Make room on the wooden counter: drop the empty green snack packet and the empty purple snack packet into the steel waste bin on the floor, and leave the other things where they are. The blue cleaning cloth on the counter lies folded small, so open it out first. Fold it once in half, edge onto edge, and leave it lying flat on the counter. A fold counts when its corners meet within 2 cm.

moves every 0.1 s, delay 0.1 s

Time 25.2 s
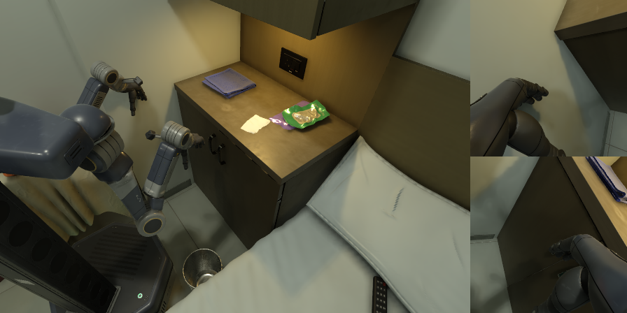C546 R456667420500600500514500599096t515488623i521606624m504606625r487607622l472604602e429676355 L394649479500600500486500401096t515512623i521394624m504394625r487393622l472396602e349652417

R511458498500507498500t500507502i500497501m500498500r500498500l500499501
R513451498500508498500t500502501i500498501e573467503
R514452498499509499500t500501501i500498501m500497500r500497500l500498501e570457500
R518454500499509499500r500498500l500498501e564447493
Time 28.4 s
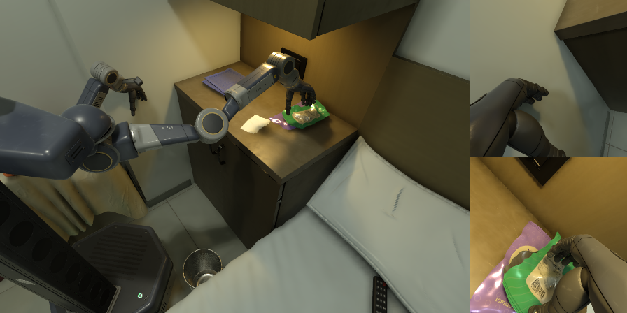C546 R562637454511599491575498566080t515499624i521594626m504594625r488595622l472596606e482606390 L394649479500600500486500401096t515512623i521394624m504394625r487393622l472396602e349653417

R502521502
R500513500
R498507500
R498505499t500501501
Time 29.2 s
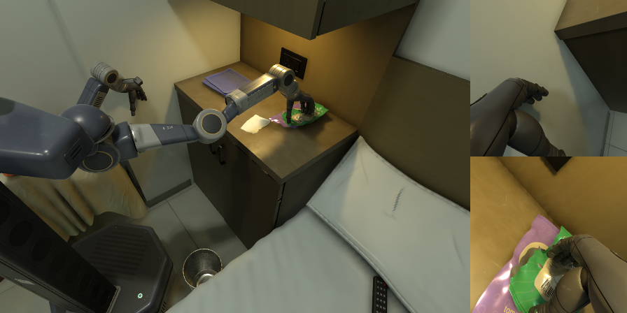C546 R563644456511599491575498566078t514499624i521593625m504592625r488593622l472589608e481608392 L394649479500600500486500401096t515512623i521394624m504394625r487393622l472396602e349653417

Rt502506500i500495500m500495500r500495500l500494500
Rt502507501m500495500r500495500l500495500
Ri500495500m500495500r500495500l500495500
Rt501508501i500495500m500495500r500495500l500494500
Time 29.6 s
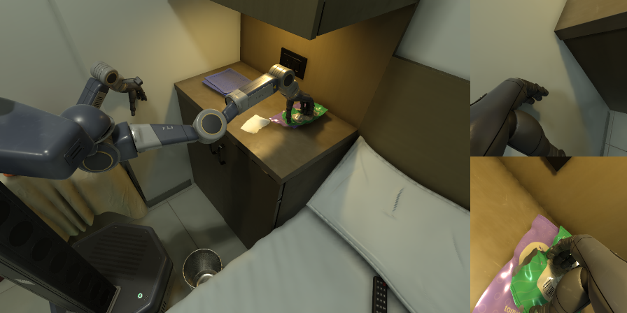C546 R563644455511599491575498566073t514500624i521590625m504586625r488587621l472579609e481608392 L394649479500600500486500401096t515512623i521394624m504394625r487393622l472396602e349653417

Ri500494500m500495500r500495500l500495500
Rt501507500m500495500r500495500l500495500
Ri500494500m500495500r500495500l500495500
Rt502502500m500495500r500495500l500495500
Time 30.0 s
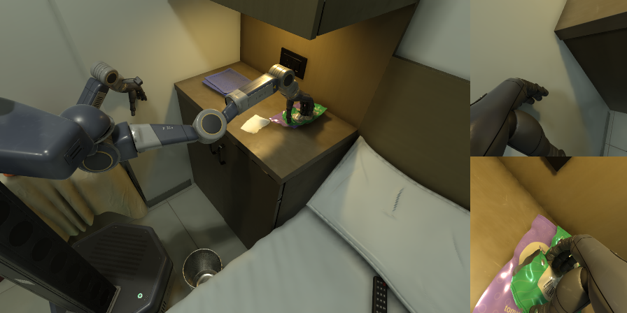C546 R563644456511599491575498566068t513501624i521586625m504581625r488580622l472573609e481608392 L394649479500600500486500401096t515512623i521394624m504394625r487393622l472396602e349652417

Ri500494500m500495500r500495500l500495500
Rm500495500r500495500l500495500
Ri500495500m500495500r500495500l500495500
Ri501495500m500495500r500495500l500495500
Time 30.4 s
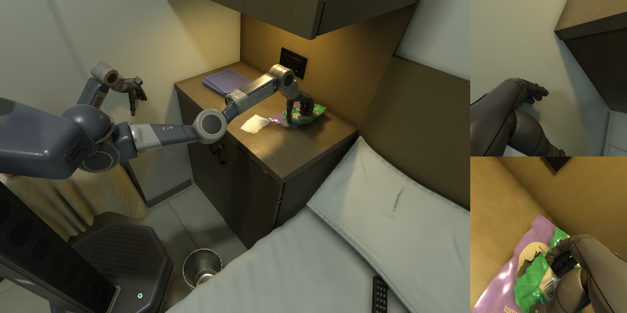C546 R563644456511599491575497566063t514501624i520582625m504575625r488576622l472566609e481608391 L394649479500600500486500401096t515512623i521394624m504394625r487393622l472396602e349652417

Rm500495500r500495500l500495500
Ri500495501m500495500r500495500l501495500
Rm500494500r500494500l501495500
Ri500495500m500494500r500494500l500495500
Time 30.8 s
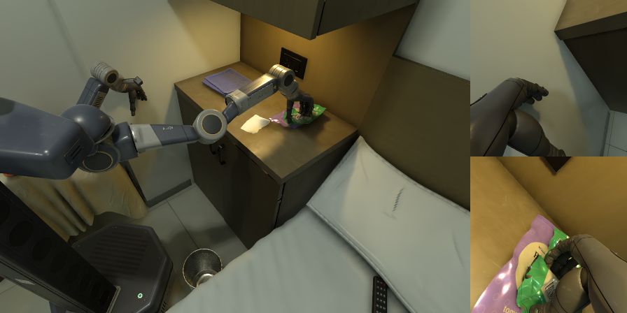C546 R563644456512599491575497566059t514501624i521579626m504571626r488571622l472560609e481609391 L394649479500600500486500401096t515512623i521394624m504394625r487393622l472396602e349653417

Ri501494499m500494499r500494500l500495500
Ri501493499m500493499r500494499l500495500
Rm500494499r500493499l500495500
Ri500496501m500495500r500494499l500495500
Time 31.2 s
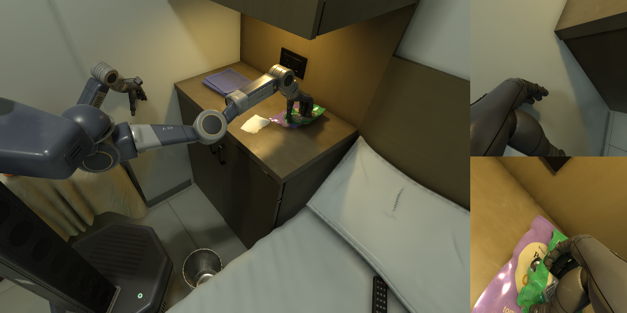C546 R563644456511599491575497566052t515501624i521573625m504565625r488565622l472554609e481608391 L394649479500600500486500401096t515512623i521394624m504394625r487393622l472396602e349653417

Ri500496501m500495500r500495500l500496500
Ri500496500m500494499r500495500
Ri500494499m500494499r500495500
Ri500494499m500493499r500494500
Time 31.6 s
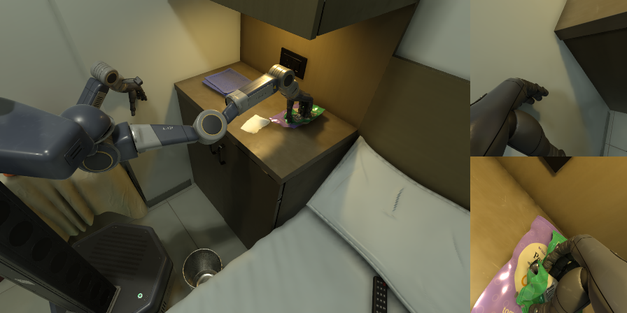C546 R563644456512599492575496566048t515501624i521569626m504561626r488560622l472549609e481609391 L394649479500600500486500401096t515512623i521394624m504394625r487393622l472396602e349653417

Ri500495500r500494499
Rm500494499r500494499
Ri500496500m500494499r500494499
Ri500496500r500494500
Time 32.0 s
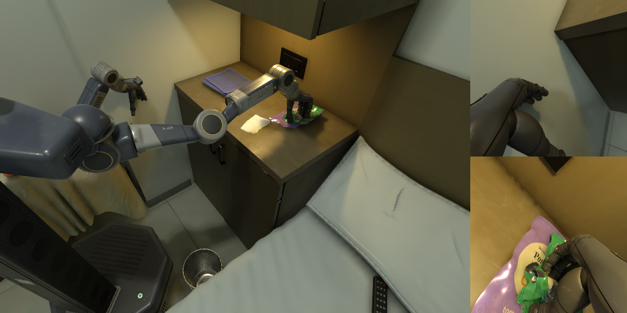C546 R563644456512599492575497566043t515501624i521564625m504555626r487554622l472549609e481609391 L394649479500600500486500401096t515512623i521394624m504394625r487393622l472396602e349653417

Ri500496500m500494499r500494499
Ri500496500m500494499r500494499
Ri501496500
Ri501496500m500495499
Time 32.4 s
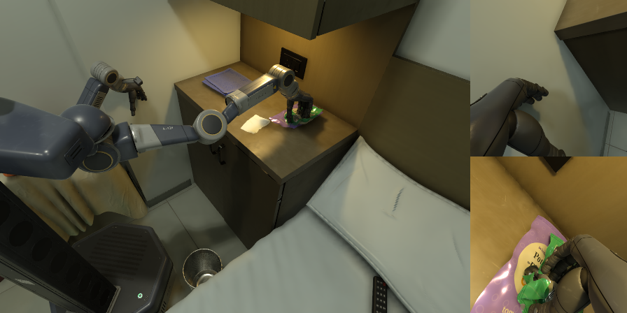C546 R563644456512599492575497566038t515501624i520559625m504550626r487549622l472549609e481609391 L394649479500600500486500401096t515512623i521394624m504394625r487393622l472396602e349653417

Ri500496500
Ri500496500
Ri500496500
Ri500495500
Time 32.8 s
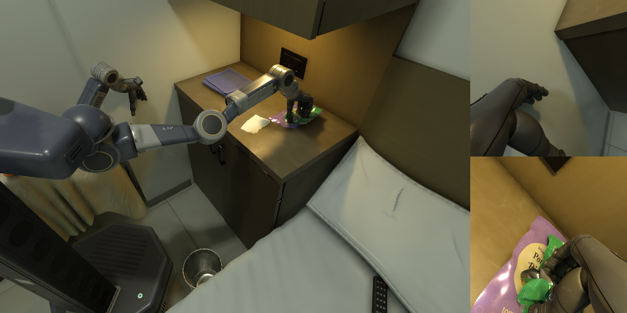C546 R563644456512599492575496566036t516501624i521556625m503548626r487547622l472549609e481609391 L394649479500600500486500401096t515512623i521394624m504394625r487393622l472396602e349653417

Ri500494500
Ri500494499
Rt499505501i500494499
Rt500518500i499491496m501496498
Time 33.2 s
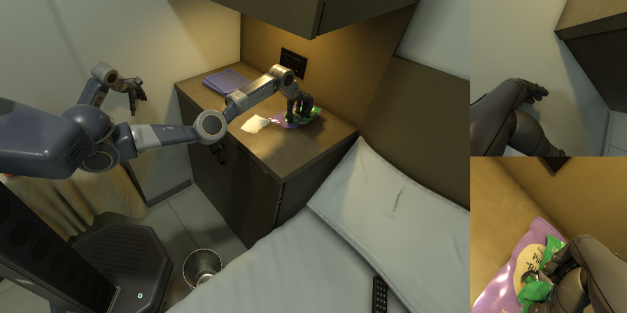C546 R563644456512599492575496566033t516501624i521552626m503547625r487547622l472549609e481609391 L394649479500600500486500401096t515512623i521394624m504394625r487393622l472396602e349653417

Rt501534497i499485493m501493496
Rt503547491i498479490m502490495
Rt504548488i498482490m501492495
Rt505542487i498487492
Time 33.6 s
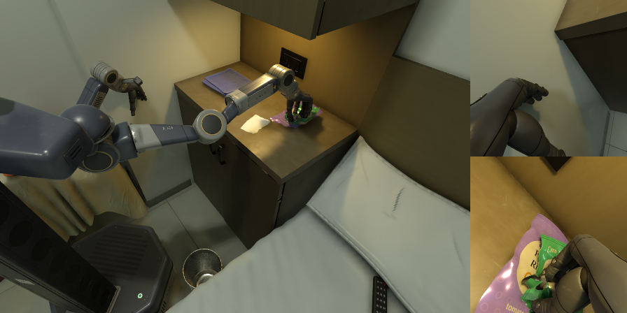C546 R563644455511599491575498566007t514518624i520540621m504542623r487547622l473549609e481608391 L394649479500600500486500401096t515512623i521394624m504394625r487393622l472396602e349653417

Ri498488493m501495497
Rt505531489m500495497
hold
hold
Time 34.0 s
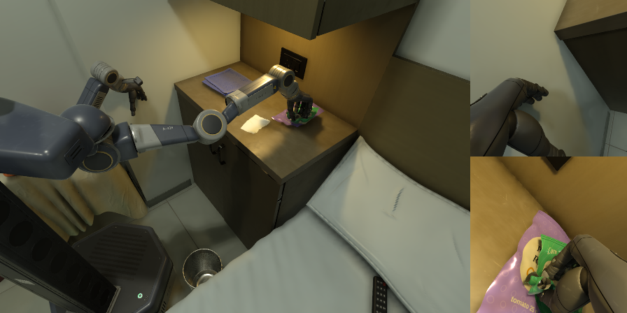C546 R563644455511599491575498566000t513527622i520540622m505542623r487547622l473549609e481609391 L394649479500600500486500401096t515512623i521394624m504394625r487393622l472396602e349652417

R491490496t505530489
R482476492e508503476
R478467490e507500475
R477464490
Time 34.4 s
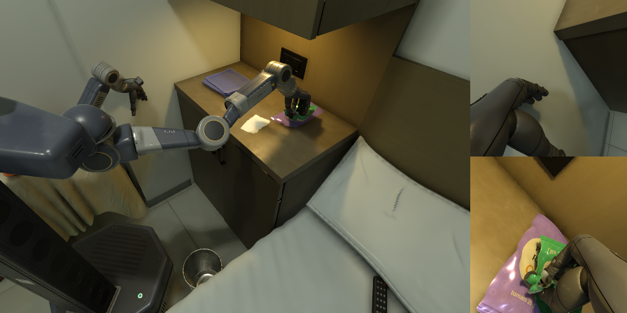C546 R557637453511599491575497566000t513528623i520541622m505543623r487547622l473549609e484610383 L394649480500600500486500401096t515512623i521394624m504394625r487393622l472396602e349652417

R478465491
R480468492
R488480495
R495493498
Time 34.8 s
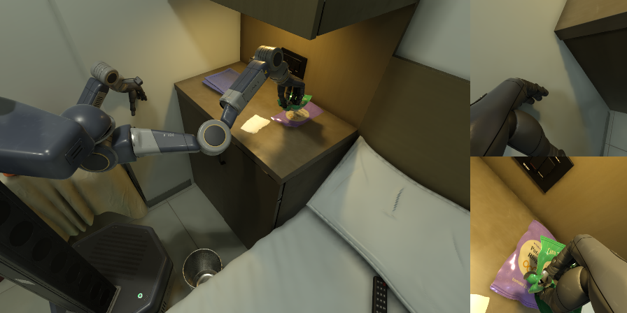C546 R550624450511599491575497566000t513528623i520541622m505543623r487547622l472549609e485608379 L394649479500600500486500401096t515512623i521394624m504394625r487393622l472396602e349652417

Rt505526490i498488493m500494497
R499499499t504518494i499492496m499496498
Rt503510498i499496498m500499500
hold
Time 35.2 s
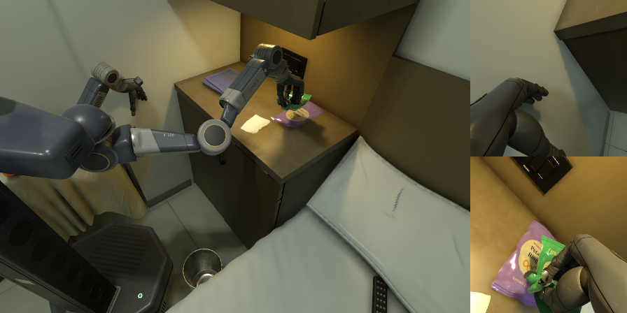C546 R550624450511599491575498566000t514528623i520542622m504543623r487547621l472549609e485608379 L394649480500600500486500401096t515512623i521394624m504394625r487393622l472396602e349652417

R498498499i500496498
R498497498
hold
hold
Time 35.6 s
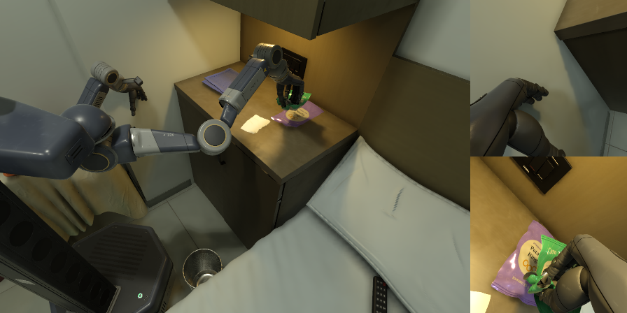C546 R550624450511599491575498566000t514528623i520541622m505543624r487547622l472549609e485608379 L394649480500600500486500401096t515512623i521394624m504394625r487393622l472396602e349652417

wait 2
Re497510510
Re495516517
R498500500e493517519
Re492515520
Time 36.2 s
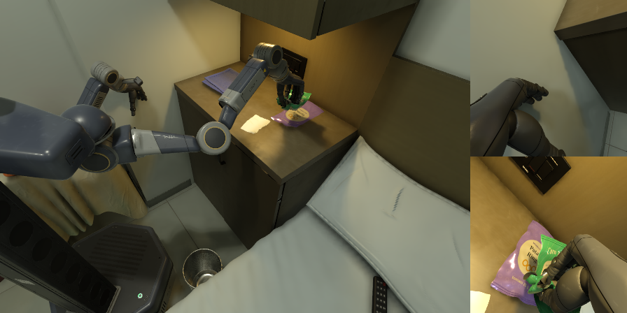C546 R550624450511599491575498566000t514528623i520541622m505543624r487547622l472549609e483613384 L394649480500600500486500401096t515512623i521394624m504394625r487393622l472396602e349653417

Re492512521
Re491510521
Re490509520
Re490506522
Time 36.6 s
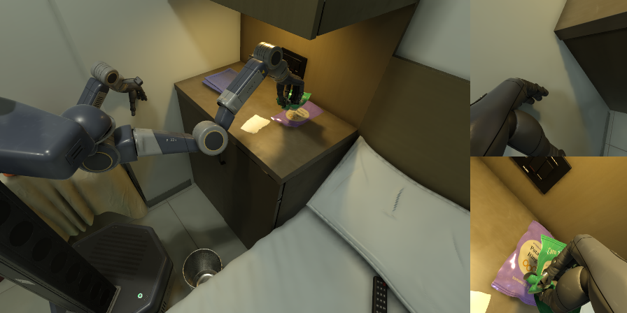C546 R550624450511599491575498566000t514528623i520541622m505543624r487547622l472549609e479618392 L394649480500600500486500401096t515512623i521394624m504394625r487393622l472396602e349653417

Re489505521
Re488503522
Re488501521
Re487500520
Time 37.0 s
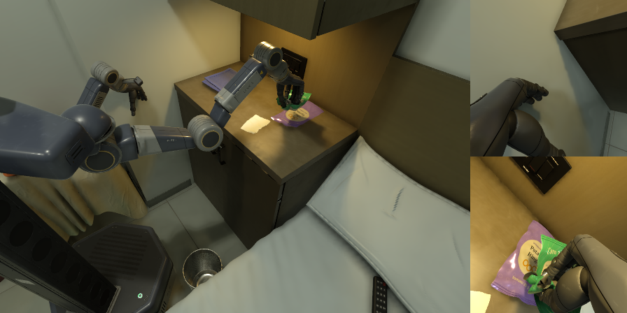C546 R550624450511599492575497566000t514528623i520541622m505543624r487547622l472549609e474620402 L394649480500600500486500401096t515512623i521394624m504394625r487393622l472396602e349653417

Re487497521
Re487495521
Re487493520
Re487491519
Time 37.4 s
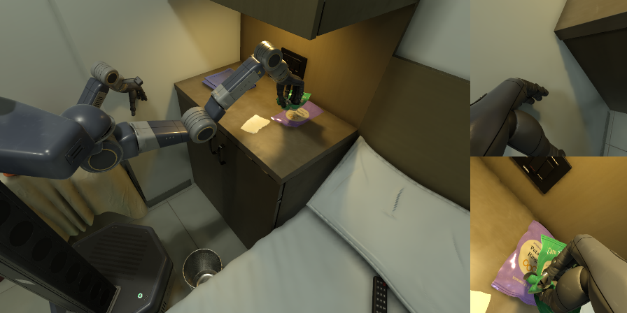C546 R550624450511599491575498566000t513527623i520541622m505543624r487547622l472549609e468618411 L394649480500600500486500401096t515512623i521394624m504394625r487393622l472396602e349653417

Re487489518
Re487488517
Re487486516
Re488485514
